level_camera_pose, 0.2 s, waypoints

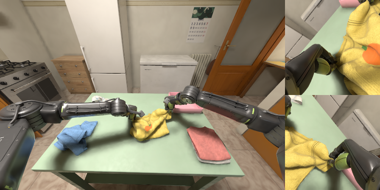R 162 438 439, 0 100 2, -31 -2 95, 0, tips 15 36 124, 21 50 126, 6 49 125, -13 47 122, -28 49 109. L -60 483 405, 1 100 2, -30 2 -95, 0, tips 15 -39 124, 22 -51 126, 2 -47 123, -13 -47 122, -28 -49 109. Base. Camera 1309, 0 58 81, 100 0 0
R541609360500600502469498595000t500500500i500500500m500500500r500500500l500500500 L485621351501600502470502405000t500500500i500500500m500500500r500500500l500500500 B500500500

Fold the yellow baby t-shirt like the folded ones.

R542605359499600506469494595000t505541477i497475486m499488493 L484612352501600504470505405000t506462477i497525487m502508495
